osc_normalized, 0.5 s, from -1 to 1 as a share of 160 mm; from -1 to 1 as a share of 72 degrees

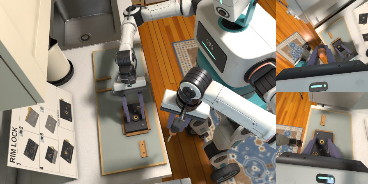R 475 30 969, 10 53 -84, 98 -19 0, 52. L 384 222 1165, 12 -12 -99, 80 -57 17, 28. Base. Camera 565 574 1932, -12 -56 -82, -94 34 -9

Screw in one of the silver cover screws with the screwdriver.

[-0.092, -0.224, 0.095, 0.065, -0.028, -0.115, -0.09, 0.128, -0.265, -0.046, 0.018, 0.030, 0.123, 1.00, 0.000, 0.000, 0.000]
